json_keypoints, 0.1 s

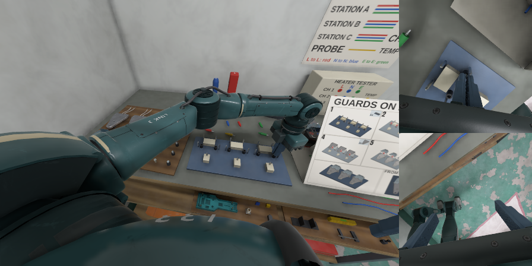R 346 -320 109, 0 0 -100, 0 -100 0, 110. L 542 -61 43, 2 -1 -100, -74 -67 -1, 3. Base. Head 29 43. Camera 101 41 456, 64 36 -68, 49 -87 0
{"right": {"points": [345.7, -319.6, 229.4, 346.0, -254.6, 109.4, 345.8, -384.6, 109.4]}, "left": {"points": [540.6, -60.2, 162.5, 533.8, -68.5, 42.4, 551.0, -53.1, 42.6]}, "base": [0.0, 0.0, 0.000], "head": [0.513, 0.751]}

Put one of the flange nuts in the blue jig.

{"right": {"points": [345.8, -319.6, 229.3, 346.0, -254.6, 109.4, 345.9, -384.6, 109.3]}, "left": {"points": [540.7, -60.1, 160.8, 532.5, -69.6, 40.7, 552.3, -51.9, 40.9]}}
